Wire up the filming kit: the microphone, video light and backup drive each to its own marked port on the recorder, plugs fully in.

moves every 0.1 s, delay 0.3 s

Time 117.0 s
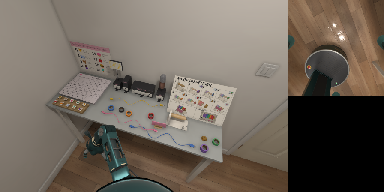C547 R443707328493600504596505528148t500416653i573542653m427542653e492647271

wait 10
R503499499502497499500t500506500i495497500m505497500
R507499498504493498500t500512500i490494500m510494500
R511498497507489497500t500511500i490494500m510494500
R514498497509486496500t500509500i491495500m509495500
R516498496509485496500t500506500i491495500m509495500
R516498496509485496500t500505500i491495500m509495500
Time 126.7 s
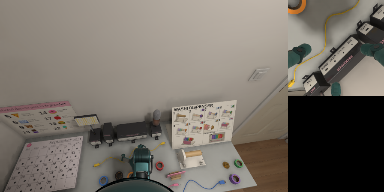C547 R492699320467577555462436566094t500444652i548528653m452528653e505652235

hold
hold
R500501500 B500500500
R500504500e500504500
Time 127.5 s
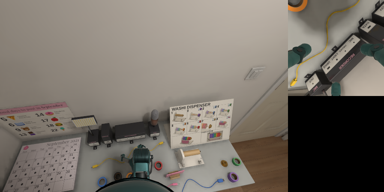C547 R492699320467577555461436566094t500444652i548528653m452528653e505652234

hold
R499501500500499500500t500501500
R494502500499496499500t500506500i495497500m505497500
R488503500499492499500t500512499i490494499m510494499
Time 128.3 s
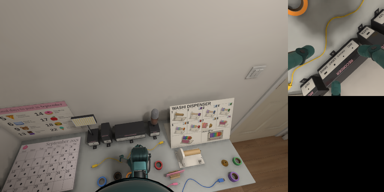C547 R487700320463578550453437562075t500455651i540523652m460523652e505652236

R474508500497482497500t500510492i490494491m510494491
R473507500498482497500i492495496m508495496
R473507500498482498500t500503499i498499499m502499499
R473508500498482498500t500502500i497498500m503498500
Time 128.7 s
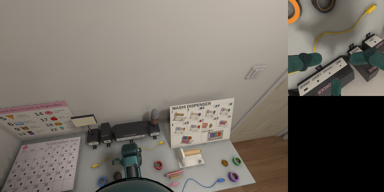C547 R475704319455582535435443549045t500469638i527515638m473515638e505652243

R472508500498482498500t500502500i499500500m501500500
R471508500499482499500t500498502i491495496m509495496
R471508500499482499500t500502500i499499500m501499500
R471508500500482500500t500502499
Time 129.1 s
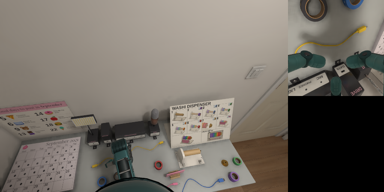C547 R463707319450584520421446531036t500473637i522513637m478513637e502652251

R470509500500482500500
R469509499500482500500
R469509500500482500500
R471509500500483500500
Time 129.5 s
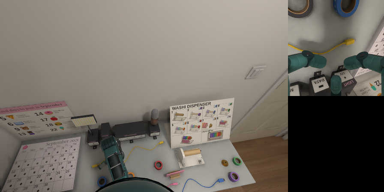C547 R448712318447585503415447505032t500475637i521512636m479512636e497651259

R477510500500485501500
R484511500500487501500
R491510500500490500500
R496508500500493500500
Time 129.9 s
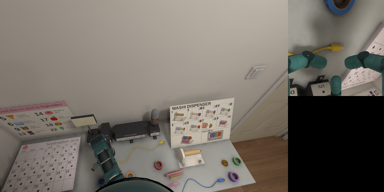C547 R437716317448585490417447484032t500475636i521512637m479512637e490648266

R498505500
hold
hold
hold
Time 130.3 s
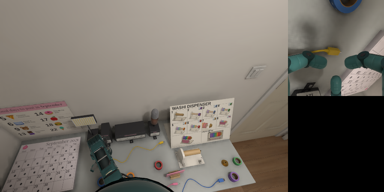C547 R434719317449585485418447477032t500475636i521512637m479512637e487647269

Rt500513506
Rt500512507
Rt500519498
Rt500525485
Rt500524484
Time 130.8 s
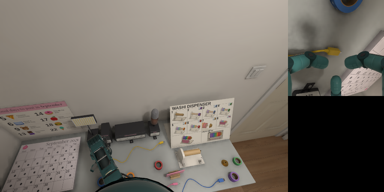C547 R434719317449585485418447477026t500484642i521512637m479512637e487647269

Rt500522482
Rt500519482
Rt500517482
Rt500512487
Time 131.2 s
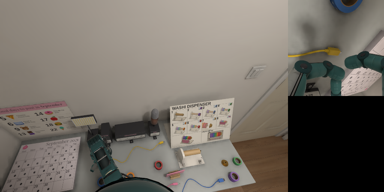C547 R435719317449585485418447477024t500512625i521512637m479512637e487647269

Rt500506493
hold
hold
R500507499500497500500
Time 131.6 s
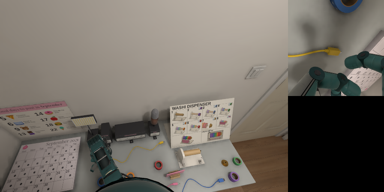C547 R435719317449585485418447477035t500529607i521512637m479512637e487647269

R501515498501494500500
R501521498501495500500
R500523499500496500500
R500517499
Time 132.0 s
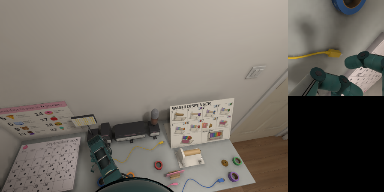C547 R435722317449585483420447474036t500530606i521512637m479512637e486646270

R500510500
hold
hold
hold
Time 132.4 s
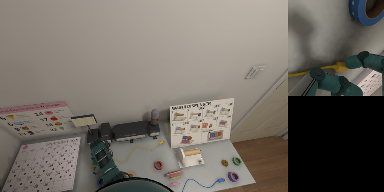C547 R435730316450585481421447471036t500530606i521512637m479512637e484645272

Ri491495503m509495503
Ri490494500m510494500
Ri485491489m515491489
Ri485491488m515491488
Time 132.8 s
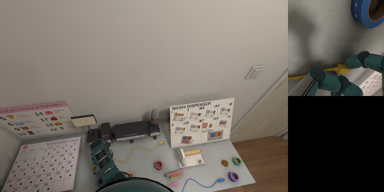C547 R435730316450585482421447471034t500530606i520512637m480512637e484645273

Ri486492487m514492487
Ri486492487m514492487
hold
Ri486492488m514492488
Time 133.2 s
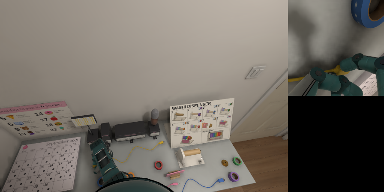C547 R435730316450585482420447471024t500530607i514508636m486508636e484645272

Rt500500499
Rt500499498
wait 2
R500493500
R500484500
R499468500500502500500
R498456500500504500500
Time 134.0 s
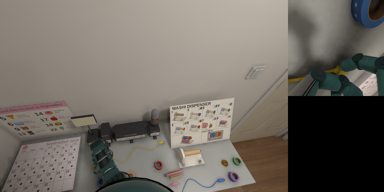C547 R435729316450585482420447471024t500529604i514508636m486508635e485645272

R495462500500510501500
R491475501500516502500
R489485502499518502500
R489487502499519502500
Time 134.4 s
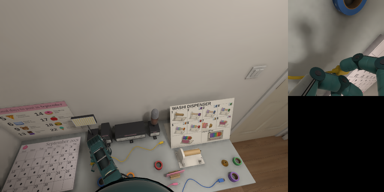C547 R434715317449585485419447475024t500529605i514508636m486508635e487647267

R489488502500519501500
R489489501500518501500
R489488502500518502500
R489488502500519502500
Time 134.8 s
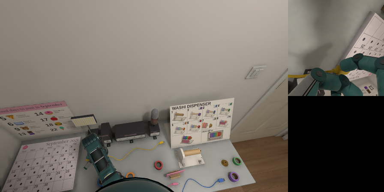C547 R430708317445583500417445498024t500529604i514508636m486508635e487648265

R489488502500519502500
R489489502500518502500
R491491502500518502500
R493493502500518501500
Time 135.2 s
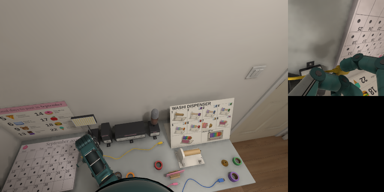C547 R425703319445582516421443522024t500529604i514508636m486508635e486648264

R498498503499519501500
R503503505499519500500
R506507505499518499500
R506507505499518500500
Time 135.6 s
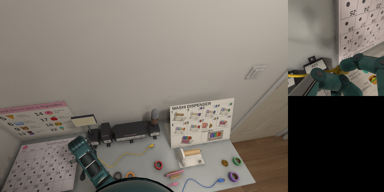C547 R421699320450581531431442542024t500529605i514508636m486508635e484648264

R506508505499519500500
R507508505499519499500
R506507506499519499500
R506508506499519499500
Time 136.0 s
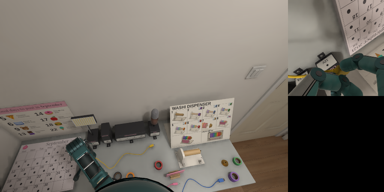C547 R424703323463582544448443564024t500529604i514508636m486508635e484648263

R506508506499518499500
R505507507499518499500
R503505511499516500500
R501503514498512500500
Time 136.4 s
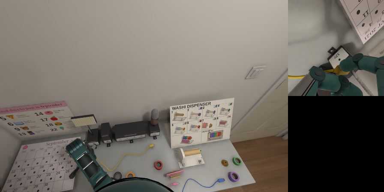C547 R427706326476583550465444575024t500529605i514508636m486508635e482647265

R499501514498509499500
R498500512499506500500
R499500507499503500500
hold
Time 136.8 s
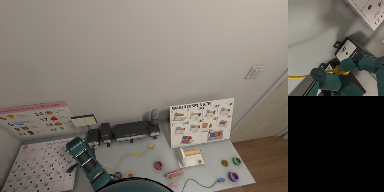C547 R428708331490585552483447583024t500529604i514508636m486508635e478644270

R500499500500500500500
hold
R500501500
R500507500501500500500
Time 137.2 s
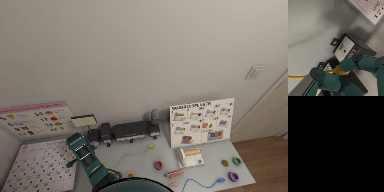C547 R428708333491585552485447584024t500529604i514508636m486508635e477643271

R499513501
R498517501501500500500
R497519502502500500500
R498520502
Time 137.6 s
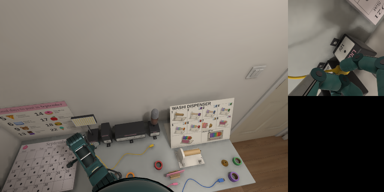C547 R428710333491585553485447583024t500529605i514508636m486508635e477643272

R498519502501501500500
R498515505501501500500
R498510508
R498505508
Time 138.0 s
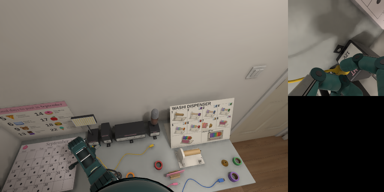C547 R427719334492583555486445582024t500529604i514508636m486508635e474641274

R499502507
R499501506
R499500506
R499500505
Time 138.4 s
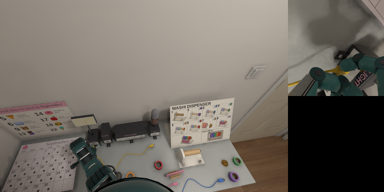C547 R426722337492583555486444582024t500529605i514508636m486508635e471638277

R499500505
R499499505
R499498506
R499498507
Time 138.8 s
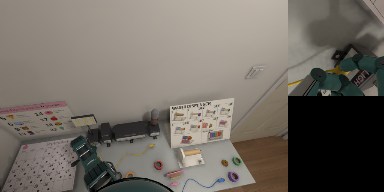C547 R426723339492583555486445582024t500529604i514508635m486508635e469636280

R498498508
hold
hold
hold
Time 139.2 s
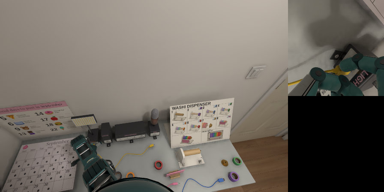C547 R426723341492583555486445582024t500529604i514508635m486508635e468635282

R499498505t500499501i491495494m509495494
R499498504
hold
hold
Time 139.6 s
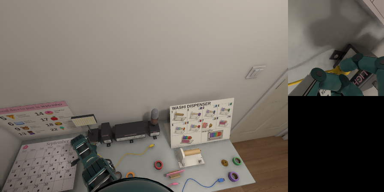C547 R426723341492583555486445582024t500528605i514508635m486508635e469635282

Ri501500500m499500500
Rt500500499
Ri502501501m498501501
hold
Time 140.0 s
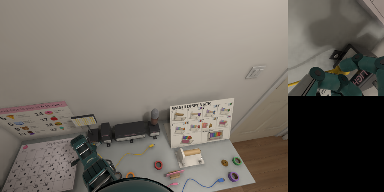C547 R426722341492583555486445582023t500528606i514508635m486508636e469635281

Rt500501498i502501501m498501501
Ri502501501m498501501
Rt500499500i502501501
Rt500499501i500500501m501500501
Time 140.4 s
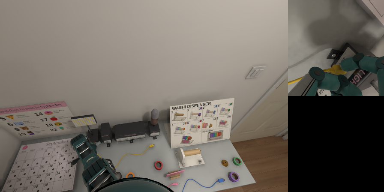C547 R425722341492583555486444582026t500528604i516509636m484509636e469635281

hold
Rt500500499
Rt500500499
Ri499499500m501499500
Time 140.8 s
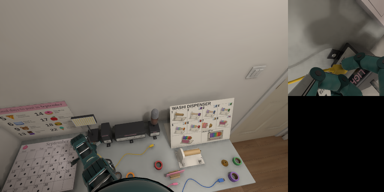C547 R425722341492583555486444582027t500527604i516509637m484510637e469635281

R500500499t500502503i503502506m497502506
R501497494
R502493489i504502506m496502506
R502495491i504503506m495503506
Ri505503506m495503506
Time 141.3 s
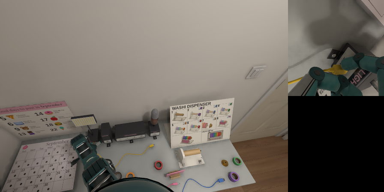C547 R425722341492583555486444582029t500528605i517510640m483510641e470636280

Ri505503505m495503505
Rt500500499i506503505m494503505
Ri505503504
hold
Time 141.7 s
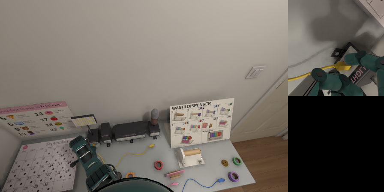C547 R426720338492583555486444582039t500529606i523513648m476514648e471638277

Rt500500501i490494502m510494502
Ri483490496m517490496
Ri482490494m518490494
Ri481489492m519489492
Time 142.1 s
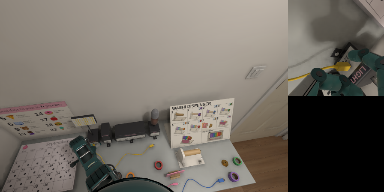C547 R426720338492583555486444582047t500529605i528516652m472516652e472638277

Ri484491492m516491492
Ri484491491m516490491
Ri483490490m517490489
hold
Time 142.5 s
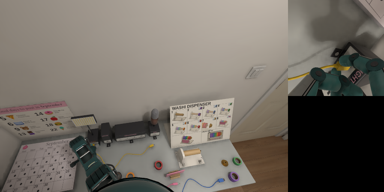C547 R426720338492583555486444582022t500530606i512507649m488507650e472638277

hold
Rt500500499
hold
hold
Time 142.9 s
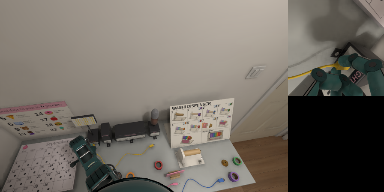C547 R426720338492583555486444582021t500530606i512507650m488507650e472638277

R500498501
R499497503
R498498505
R498498508
R498498510
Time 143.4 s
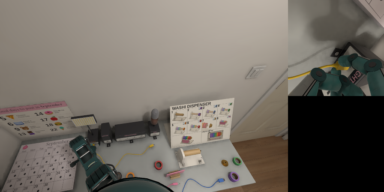C547 R426720338492583555486445582021t500529605i512507650m488507650e471638278

R497497513
R497497515
R496497516
R497497514
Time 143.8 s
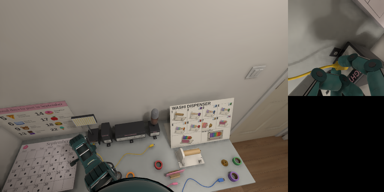C547 R426720340492584554485445583021t500529605i511507650m488507649e470637280

R498495515
hold
Rt500500501
hold
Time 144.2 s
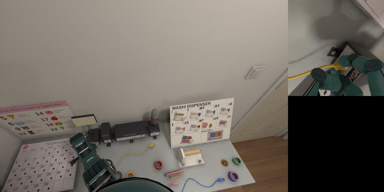C547 R425720341492584553485446583021t500529605i512507650m489507649e469635282

hold
R499497511
R499498506
R500499502
R501500499
R501500499
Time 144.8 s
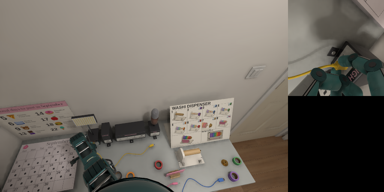C547 R426720341492584554485446583021t500529606i512507650m489507649e470636281

hold
hold
Ri510506498m490506498
hold
